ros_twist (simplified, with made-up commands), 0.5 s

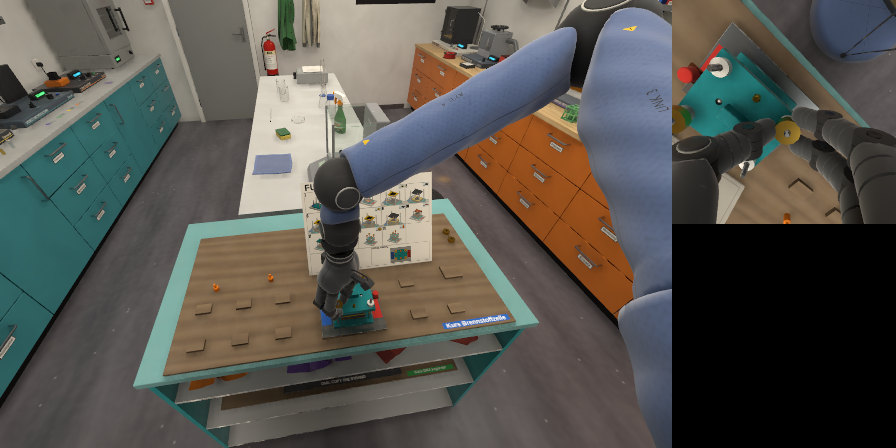R 536 -41 131, 1 0 -100, -71 70 0, 12, tips 0 -18 176, 15 17 178, -15 16 178. Base. Head -4 42. Camera 141 -10 759, 74 -4 -67, -6 -100 0

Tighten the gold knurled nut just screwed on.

twist: {linear: {x: -0.003, y: -0.002, z: 0.000}, angular: {x: 0.01, y: 0.00, z: -1.77}}
gripper: {position: 0.000}
thumb: {thumb_x: 0.000, thumb_y: 0.000, thumb_z: 0.000}
index: {index_x: 0.000, index_y: 0.000, index_z: 0.000}
middle: {middle_x: 0.000, middle_y: 0.000, middle_z: 0.000}
cmd_vel: {linear: {x: 0.000, y: 0.000}, angular: {z: 0.000}}
head: {pan: 0.00, tilt: 0.00}
